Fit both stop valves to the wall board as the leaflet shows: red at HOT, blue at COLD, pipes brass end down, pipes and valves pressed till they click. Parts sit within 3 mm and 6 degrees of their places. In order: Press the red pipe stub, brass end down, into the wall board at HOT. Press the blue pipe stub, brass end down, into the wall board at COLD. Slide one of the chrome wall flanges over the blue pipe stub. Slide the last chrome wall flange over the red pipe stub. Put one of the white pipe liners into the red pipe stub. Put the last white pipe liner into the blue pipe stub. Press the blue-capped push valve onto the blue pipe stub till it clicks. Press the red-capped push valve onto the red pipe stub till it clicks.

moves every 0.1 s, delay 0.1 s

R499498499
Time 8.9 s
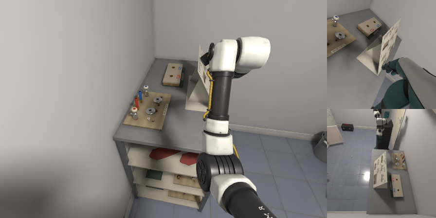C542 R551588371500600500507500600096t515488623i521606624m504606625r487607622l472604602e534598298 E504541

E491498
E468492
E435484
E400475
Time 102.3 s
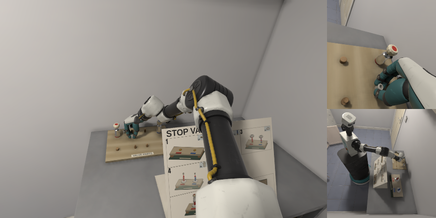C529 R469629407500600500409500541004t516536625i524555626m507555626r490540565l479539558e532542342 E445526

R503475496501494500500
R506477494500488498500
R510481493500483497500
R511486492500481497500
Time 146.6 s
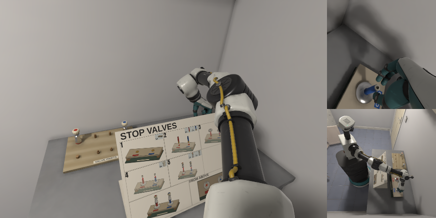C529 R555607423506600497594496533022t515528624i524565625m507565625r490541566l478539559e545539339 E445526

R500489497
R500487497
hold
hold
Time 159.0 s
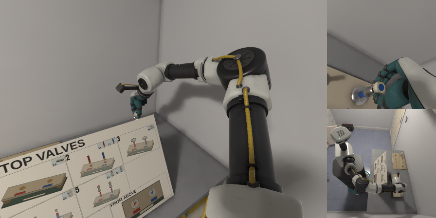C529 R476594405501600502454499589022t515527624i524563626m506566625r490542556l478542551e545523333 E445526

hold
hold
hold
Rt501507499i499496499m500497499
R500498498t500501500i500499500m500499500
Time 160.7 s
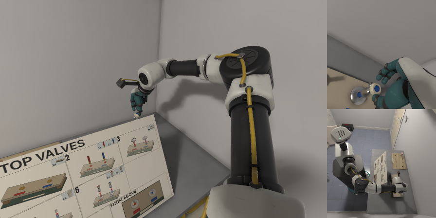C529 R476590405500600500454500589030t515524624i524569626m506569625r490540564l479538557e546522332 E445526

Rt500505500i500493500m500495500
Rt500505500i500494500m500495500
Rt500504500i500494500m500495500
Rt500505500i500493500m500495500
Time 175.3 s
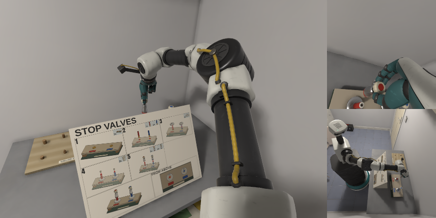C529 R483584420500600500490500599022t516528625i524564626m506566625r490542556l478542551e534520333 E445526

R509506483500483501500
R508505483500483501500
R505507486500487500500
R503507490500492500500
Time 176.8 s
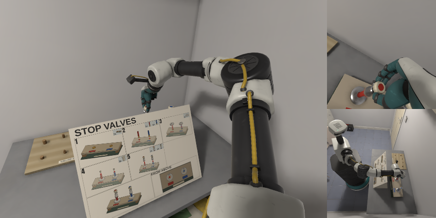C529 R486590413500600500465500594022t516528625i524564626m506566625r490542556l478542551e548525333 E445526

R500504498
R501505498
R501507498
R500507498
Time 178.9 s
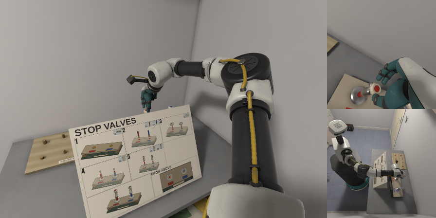C529 R486590413500600500465500594029t515525624i524569626m506568625r490542559l478540553e548526333 E445526

Rt500505500i500493499m500496500r500499505l501499505
Rt500505500r500500503
Rt500505500i500494500m500495500l500500502
Rt500504500i500496500m500495500
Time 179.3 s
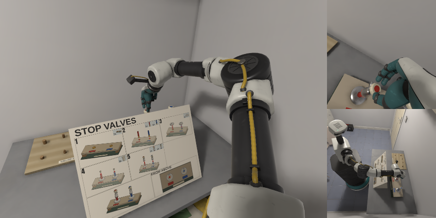C529 R486590413500600500465500594020t515529624i524564625m506565625r490540565l479539559e548526333 E445526

Rt499504500i500495500m500495500
Rt499504500i500495500m500495500
Rt500505500i500495500m500495500
Rt500505500i500495500m500495500
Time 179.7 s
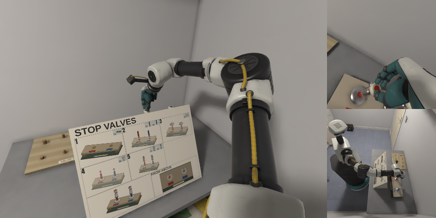C529 R486590413500600500465500594010t515534624i524558625m506559625r490540566l479539560e548526333 E445526

Rt500505500i500495500m500495500
R500499498t500505500i499495500m500495500
R500502498t500505500
R500505498t500504499i499497499m500498499
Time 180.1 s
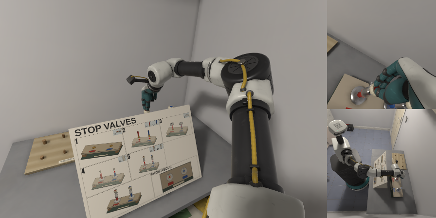C529 R486590413500600500465500594000t515540625i524552626m506552625r490540566l479539560e548526333 E445526

R501507498t501510497i499495498m500495498r500500498l500501498
R501508498t501513495i498493497m499493497r500500497l501500497
R501509499t501514494i498493497r500500497l501500497
R501510499t501512495r500500497l501501497
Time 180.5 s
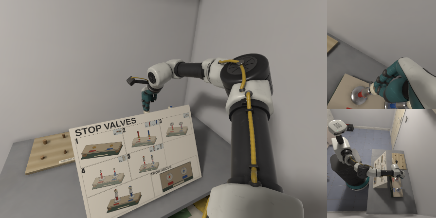C529 R486591414499600500465500594000t515543624i524550625m506550625r490540564l479539558e548526334 E445526

R501511499t501513495m500494497r500500497l501500497
R501512499r500500497l500500498
R501513499r500500497l500500498
R501514499l500500498
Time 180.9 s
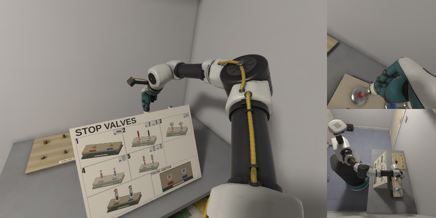C529 R486592414499600501465499594000t515543624i524550625m506549625r490540560l479539554e548527335 E445526

Rr500501498l500501498
R500510498
R500511498r499501498l500501499
R500512499l500501499
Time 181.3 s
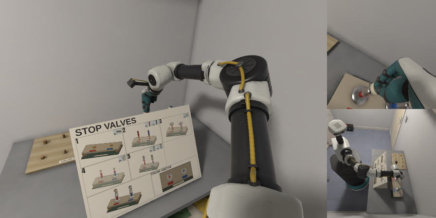C529 R486593414499600500465499594000t515543624i524550625m506549625r491541558l479540552e548527335 E445526

R501513499r500501499
R501514499r500502499l500501499
hold
hold
R500505499
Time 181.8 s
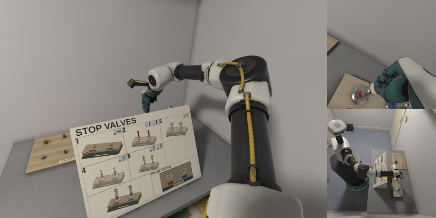C529 R486593414499600501465499594000t515543624i524550625m506549625r490543556l478542551e548527336 E445526

R500496499
R500486499
R500478498
R500480496t501512495
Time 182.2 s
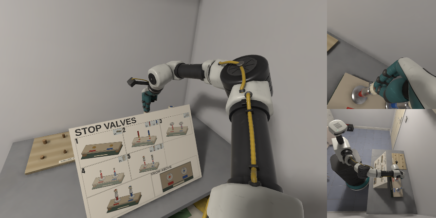C529 R486592413500600499465501594000t515543624i524550625m506549625r490543556l478542551e549526333 E445526

hold
R500496497
Rt501513495
hold
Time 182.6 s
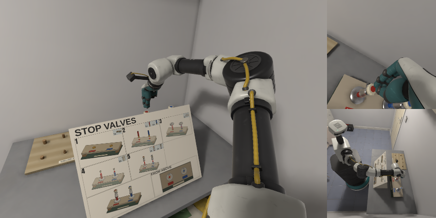C529 R486587413500600500465500594000t515543624i524550625m506549625r490543556l478542551e549525333 E445526

Rt501509497i499495498m499496498r500501499
Rt500505499i499497499m500498499l500501499
R503494497t501497499i500504500m500505500r500500501l500500501
R505490495t500485500i502515501m500516501r500497504l501498505
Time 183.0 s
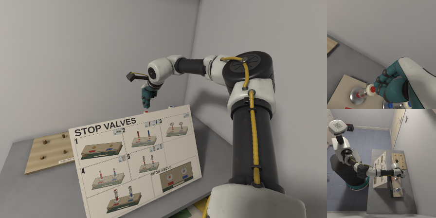C529 R486587413500600500465500594000t515543624i524551625m506550625r490544555l478542550e549525333 E445526

R507486493t500477500i502521500m500518500r500496507l501497506
R508484492t500480501i500517500m500519500r500498508l501498507
R510481491i498511500m500511500
R511479490r500501503l500499502
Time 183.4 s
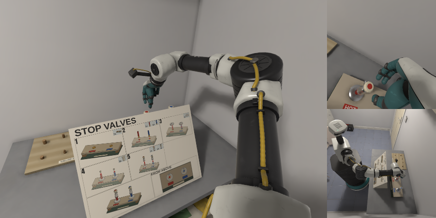C529 R489583411500600500465500594035t515521624i525571626m506571625r490540564l479539558e552525332 E445526

R512479489r500500502l500500501
R511480489
R510482491
R508484492
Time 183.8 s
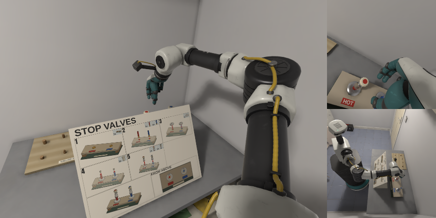C529 R493575408500600500465500594040t515519624i523574626m506574625r490540566l479539559e558526329 E445526

R506487493
R505489494
R504492495
R503494495
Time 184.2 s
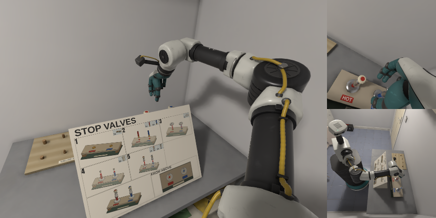C529 R495571406500600500465500594040t515519624i523574626m506574625r490540566l479539559e561526328 E445526

R502495497
hold
hold
R500499498
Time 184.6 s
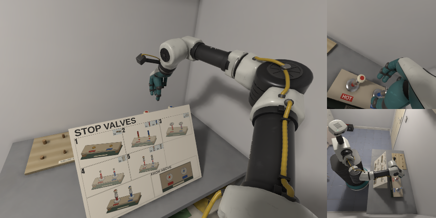C529 R496570405500600500465500594040t515519624i523574626m506574625r490540566l479539559e562527328 E445526

hold
hold
hold
hold
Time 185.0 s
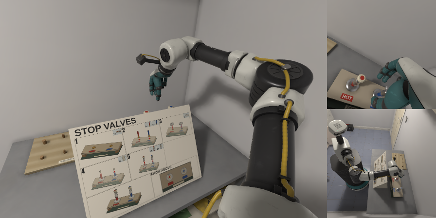C529 R496570405500600500465500594040t515519624i523574626m506574625r490540566l479539559e562527328 E445526

hold
hold
hold
hold
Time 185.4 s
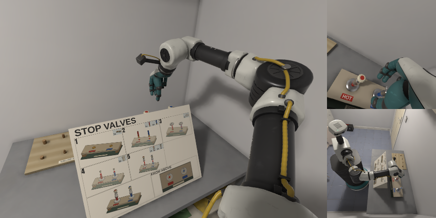C529 R496570405500600500465500594040t515519624i523574626m506574625r490540566l479539559e562527328 E445526

done
